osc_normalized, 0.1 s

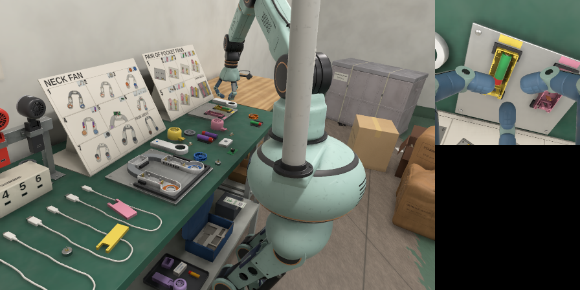R 400 -427 876, 0 -1 -100, 12 99 -1, 29, tips 0 -22 132, 19 11 132, -19 11 133. Base. Camera -218 847 1315, 41 -80 -44, -87 -49 8

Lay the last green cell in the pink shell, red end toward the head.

[-0.063, 0.019, -0.003, 0.007, -0.010, -0.302, 0.58, 0.000, 0.000, 0.000, 0.000, 0.000, 0.000, 0.000, 0.000, 0.000, 0.000, 0.000, 0.000]
